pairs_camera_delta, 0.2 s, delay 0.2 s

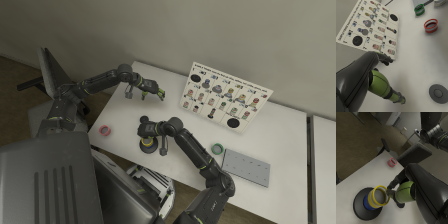R -117 128 764, -18 40 90, -97 -23 -9, 0, tips 16 40 124, 17 50 125, 7 45 63, -10 43 56, -22 42 51. L -85 -77 840, 0 44 90, -100 2 -1, 94, tips 15 8 124, 23 -101 125, 7 -101 125, -9 -40 66, -22 -39 59. Base. Camera 877, 0 -44 -90

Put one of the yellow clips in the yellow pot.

R: position x=+2 y=+19 z=+27 rotation rx=+0.1 ry=+0.0 rz=+0.0 thumb thumb_x=-1 thumb_y=-2 thumb_z=+0 index index_x=-1 index_y=+2 index_z=+1 middle middle_x=+0 middle_y=+0 middle_z=+0 ring ring_x=+0 ring_y=+0 ring_z=+0 little little_x=+0 little_y=+0 little_z=+0 | L: position x=+0 y=+0 z=-1 rotation rx=+0.1 ry=-0.1 rz=+0.0 grip=+1 thumb thumb_x=+0 thumb_y=+1 thumb_z=+0 index index_x=+1 index_y=-1 index_z=+0 middle middle_x=+0 middle_y=+0 middle_z=+1 ring ring_x=+0 ring_y=+0 ring_z=-1 little little_x=+0 little_y=+0 little_z=+0 | base forward=+0 left=+0 turn_left=+0.0
